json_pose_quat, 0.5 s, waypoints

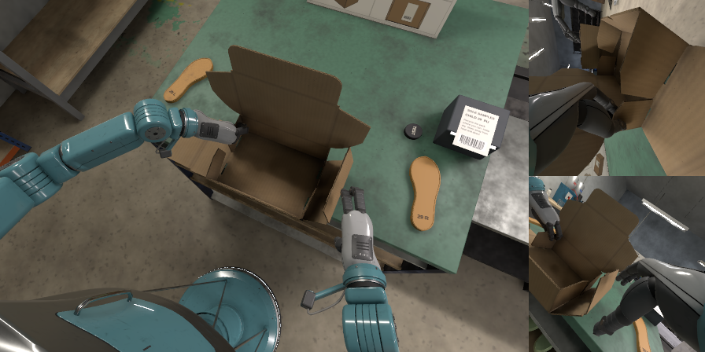R 457 -209 122, 41 23 -88, 85 24 46, 89, tips 15 -5 125, 21 98 125, 4 99 125. L 573 118 60, 63 2 -77, -8 100 -5, 0, tips 14 -40 124, 22 -51 126, 5 -52 125. Base. Camera 309 -160 707, 26 22 -94, 45 -89 -8
{"right": {"position": [0.457, -0.209, 0.122], "rotation": [0.103, 0.574, 0.782, 0.219], "gripper": 0.089, "thumb": [0.015, -0.005, 0.125], "index": [0.021, 0.098, 0.125], "middle": [0.004, 0.099, 0.125]}, "left": {"position": [0.573, 0.118, 0.060], "rotation": [0.337, -0.048, 0.940, -0.008], "gripper": 0.000, "thumb": [0.014, -0.040, 0.124], "index": [0.022, -0.051, 0.126], "middle": [0.005, -0.052, 0.125]}, "base": [0.000, 0.000, 0.000]}

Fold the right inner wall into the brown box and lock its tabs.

{"right": {"position": [0.451, -0.163, 0.099], "rotation": [0.114, 0.643, 0.725, 0.221], "gripper": 0.091, "thumb": [0.015, -0.007, 0.124], "index": [0.021, 0.099, 0.125], "middle": [0.004, 0.100, 0.125]}, "left": {"position": [0.573, 0.119, 0.050], "rotation": [0.329, -0.047, 0.943, -0.004], "thumb": [0.020, -0.074, 0.106], "index": [0.018, -0.027, 0.113], "middle": [0.005, -0.042, 0.119]}}
